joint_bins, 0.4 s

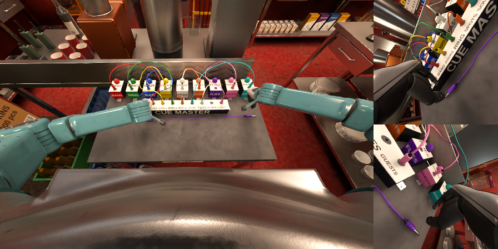R joints 63 55 -90 100 23 -62 59, 500 -343 79, 1 -34 -94, 100 4 0, 13, tips 15 27 124, 16 67 125, 6 43 74. L joints 47 39 -78 113 10 -91 65, 430 205 77, 0 34 -94, -100 0 0, 12, tips 15 -27 124, 15 -66 125, 6 -43 74. Torso joints 453. Base. Head 0 62. Camera 93 0 610, 47 0 -88, 0 -100 0

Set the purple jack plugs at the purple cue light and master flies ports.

120 116 119 130 98 101 133 36 128 128 128 128 128 128 128 128 128 130 110 113 108 112 114 117 32 128 128 128 128 128 128 128 128 128 128 128 128 128 128 128
